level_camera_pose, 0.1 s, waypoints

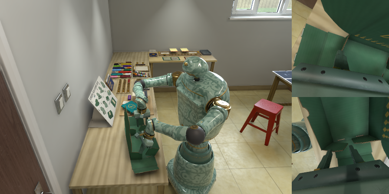R -29 897 1136, 1 100 1, -97 1 -23, 54. L -33 917 888, -35 93 -12, -31 0 95, 0. Base. Camera 990, 0 50 86, 100 0 0
R493724534501600501403501477054 L492729472465593488469500595000 B500500500

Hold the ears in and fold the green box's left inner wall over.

R486726533500600502403500476054 L492733472467594489468500595000
